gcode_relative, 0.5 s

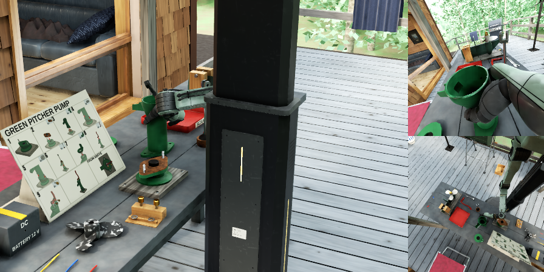R 120 459 909, 23 73 -64, 95 -31 -2, 72, tips 20 15 149, 26 111 153, 6 100 150, -16 106 145. Base. Camera -1800 -665 1761, 83 40 -38, 44 -90 1

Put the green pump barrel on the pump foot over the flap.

G91 G1 X-9.6 Y7.5 Z80.4 A0.0 B0.0 C3.5 S55.3
M100 (thumb) -0.5 -2.0 -0.2
M100 (index) -0.1 -5.6 0.3
M100 (middle) 0.2 1.2 -0.8
